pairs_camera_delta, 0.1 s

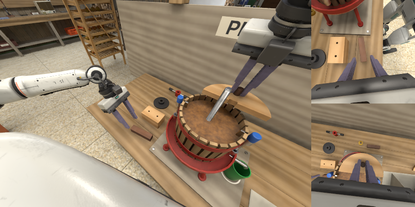R 253 -42 312, 16 51 84, 77 47 -43, 17. L -124 89 521, 35 76 54, -47 64 -60, 54. Base. Camera 530, 0 -68 -73

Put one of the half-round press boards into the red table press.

R: position x=-34 y=+9 z=+5 rotation rx=+0.1 ry=-0.2 rz=+0.1 grip=-17 | L: position x=+0 y=+0 z=+0 | base forward=+0 left=+0 turn_left=+0.0
